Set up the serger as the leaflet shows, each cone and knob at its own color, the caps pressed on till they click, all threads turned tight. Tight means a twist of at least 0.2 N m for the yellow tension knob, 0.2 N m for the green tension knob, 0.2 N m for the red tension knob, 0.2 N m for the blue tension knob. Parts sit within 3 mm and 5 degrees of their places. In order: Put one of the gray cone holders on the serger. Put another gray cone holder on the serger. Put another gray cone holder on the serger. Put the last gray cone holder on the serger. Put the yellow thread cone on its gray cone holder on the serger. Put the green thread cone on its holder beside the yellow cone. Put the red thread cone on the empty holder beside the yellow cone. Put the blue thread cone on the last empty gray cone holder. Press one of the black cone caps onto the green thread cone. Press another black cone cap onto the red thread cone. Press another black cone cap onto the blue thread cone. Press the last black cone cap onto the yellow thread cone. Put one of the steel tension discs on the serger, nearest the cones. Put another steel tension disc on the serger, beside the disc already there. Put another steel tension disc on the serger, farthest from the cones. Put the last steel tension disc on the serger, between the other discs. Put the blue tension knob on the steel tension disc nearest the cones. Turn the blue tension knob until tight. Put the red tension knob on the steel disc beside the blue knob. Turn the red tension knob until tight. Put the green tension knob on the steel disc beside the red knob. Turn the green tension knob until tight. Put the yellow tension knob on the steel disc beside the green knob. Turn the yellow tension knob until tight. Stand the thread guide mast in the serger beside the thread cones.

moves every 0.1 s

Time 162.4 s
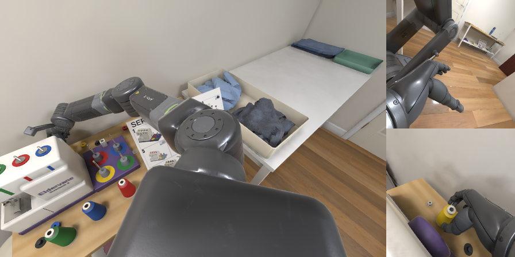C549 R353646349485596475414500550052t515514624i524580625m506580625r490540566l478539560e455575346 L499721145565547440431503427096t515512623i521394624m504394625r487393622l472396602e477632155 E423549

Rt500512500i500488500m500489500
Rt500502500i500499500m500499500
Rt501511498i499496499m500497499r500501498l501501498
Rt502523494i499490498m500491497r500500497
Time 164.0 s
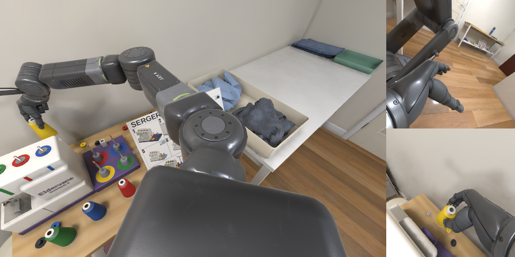C549 R356605347484596476415500553033t515523624i524571625m505571625r490541557l478541551e463555355 L499721145565547440431503427096t515512623i521394624m504394625r487393622l472396602e476632155 E423549

R521443489500501500500r499501499
R528447485500501499500
R535453481499502499500
R543463478
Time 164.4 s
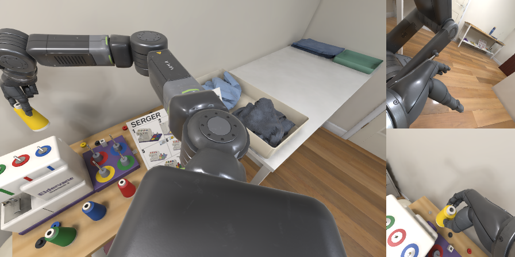C549 R367584342484596476416500555033t515523624i524571625m505571625r490542556l478541551e472547360 L499721145565547440431503427096t515512623i521394624m504394625r487393622l472396602e477632155 E423549

R549477475500501500500e536492514
R553488472500501500500e537495513
R554502472
R554512472499501499500
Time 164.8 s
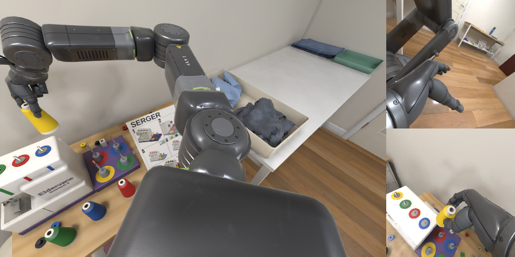C549 R387578332483596476417499556033t515523624i524571625m505571625r490542556l478541551e485545365 L499721145565547440431503427096t515512623i521394624m504394625r487393622l472396602e476632155 E423549

R549523475
R544535477499501499500
R534546482
R523555486500501499500
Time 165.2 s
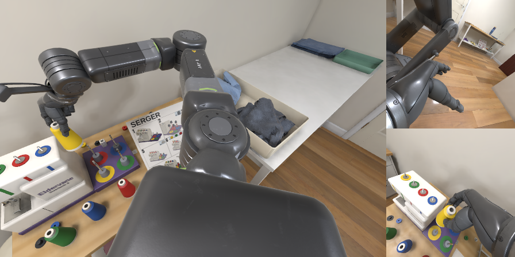C549 R404590324482596476418499558033t515523624i524571625m505571625r490542556l478541551e497550367 L499721145565547440431503427096t515512623i521394624m504394625r487393622l472396602e476632155 E423549

R513552492
R505540496e501507500
R501524499
R499510499
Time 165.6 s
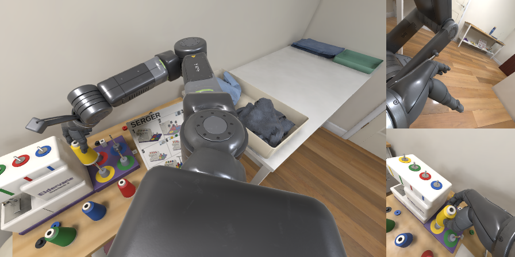C549 R408607322483596476419500558033t515523624i524571625m505571625r490542556l478541551e498554367 L499721145565547440431503427096t515512623i521394624m504394625r487393622l472396602e476632155 E423549

hold
hold
hold
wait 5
R498500499
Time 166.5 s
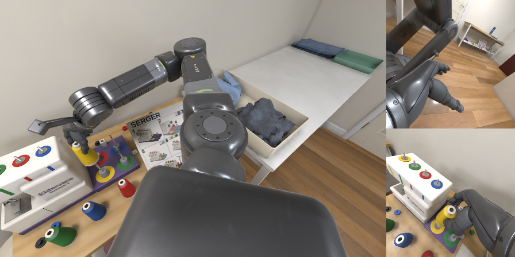C549 R408608322483596476419500558033t515523624i524571625m505571625r490542556l478541551e498554367 L499721145565547440431503427096t515512623i521394624m504394625r487393622l472396602e476632156 E423549

hold
hold
hold
R499503500500500499500
R498507500
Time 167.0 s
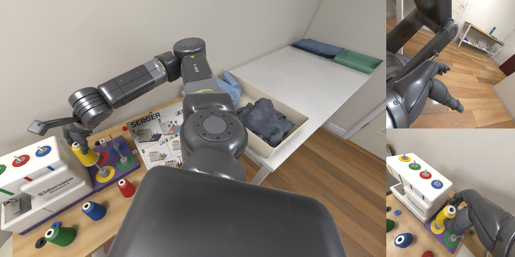C549 R407608322483596476419500558033t515523624i524571625m505571625r490542556l478541551e498554367 L499721145565547440431503427096t515512623i521394624m504394625r487393622l472396602e476632156 E423549

R498510500
R499510500
R499511499
R499515499
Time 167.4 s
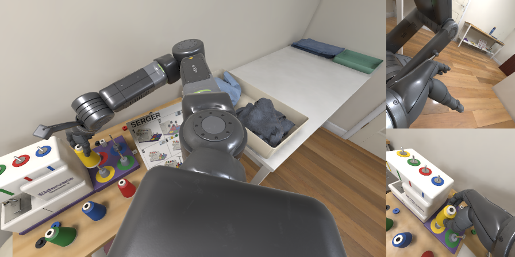C549 R407613322484596476419501558033t515523624i524571625m505571625r490542556l478541551e497555367 L499721145565547440431503427096t515512623i521394624m504394625r487393622l472396602e476632156 E423549

R499527499
R499539500
R499547500
R499547500
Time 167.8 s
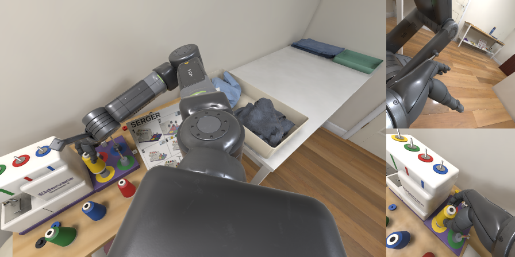C549 R407626322484596476418501558033t515523624i524571625m505571625r490542556l478541551e495560367 L499721145565547440431503427096t515512623i521394624m504394625r487393622l472396602e476632156 E423549

R499537499e489510497
R500525499
R499513499
R500508500m501487496r500501500
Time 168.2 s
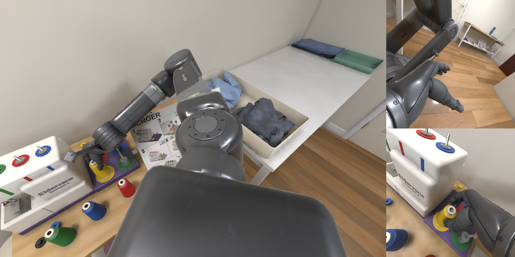C549 R407638322484596476418501558033t515523624i524571625m505571625r490542556l478541551e492563366 L499721145565547440431503427096t515512623i521394624m504394625r487393622l472396602e476632155 E423549

hold
hold
hold
hold
E502500
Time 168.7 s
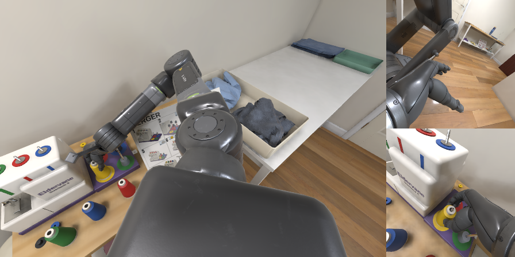C549 R407639322484596476419500558033t515523624i524571625m507572625r490543556l478541551e492563366 L499721145565547440431503427096t515512623i521394624m504394625r487393622l472396602e476632155 E423549

E518500
E547500
E581500
E608500
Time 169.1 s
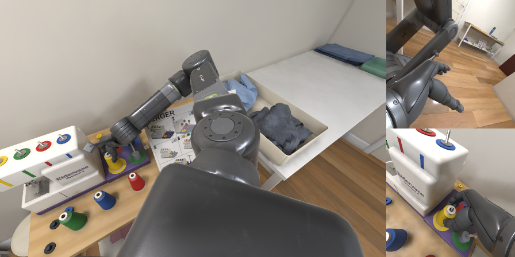C549 R422639335480596479428500570033t515523624i524571625m507572625r490543556l478541551e512563365 L486721146555547431421503439096t515512623i521394624m504394625r487393622l472396602e465632160 E432549

E619500
E610500
R499500500 E584500
hold
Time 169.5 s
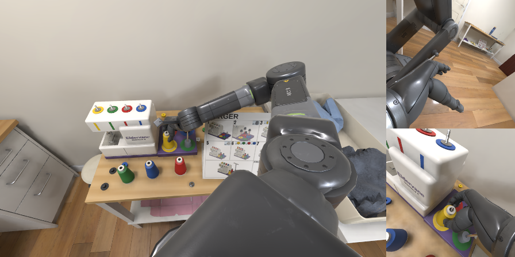C549 R477638358473596490467500595033t515523624i524571625m507572625r490543556l478541551e571563345 L449721160518547413402503481096t515512623i521394624m504394625r487393622l472396602e437632182 E458549

hold
hold
hold
hold
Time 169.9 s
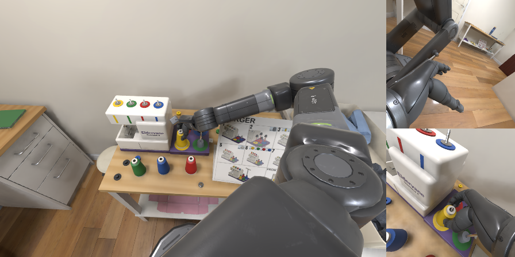C549 R487638359472596492475500597033t515523624i524571625m507572625r490543556l478541551e580563339 L444721164511547412401503489096t515512623i521394624m504394625r487393622l472396602e433632187 E463549

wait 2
R499500500500501500500t502519495i498490498m500492498
R499500500500502500500t500503500i500498500m500498500
R499500500500501500500t500499500i500501500m500501500
R499500500500499500500t500499500i500501500m500501500
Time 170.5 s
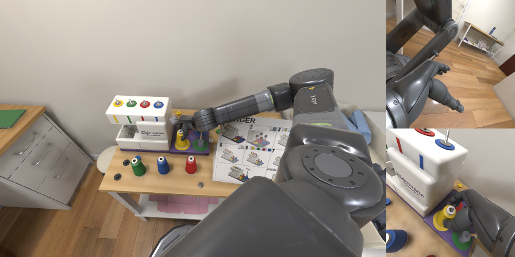C549 R487638359472596493476500597037t515521624i525573626m507573625r490543556l478541551e580563339 L444721164511547412401503489096t515512623i521394624m504394625r487393622l472396602e433632187 E463549

Rt500499500i500502500m500502500
R499500501500501500500t500498500i500502500m500503500
R499500501500501500500t500492500i500507500m500508500r500499502l500499502
R499498501500499500500t500491500i499508500m500508500r500497504l500499503
